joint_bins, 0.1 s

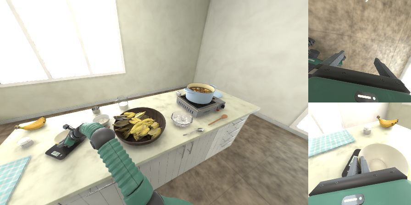R joints 39 55 4 65 70 36 74, 726 -505 986, 83 11 -55, 22 -97 13, 11. L joints 129 54 22 137 -25 -9 24, 77 485 723, 33 15 -93, 84 40 36, 110. Torso joints 606. Base. Head -86 31. Camera 39 -90 1616, 6 -85 -52, -100 -7 0

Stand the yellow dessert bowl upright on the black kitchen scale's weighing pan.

128 128 128 128 128 128 128 91 128 128 128 128 128 128 128 255 128 128 128 128 128 128
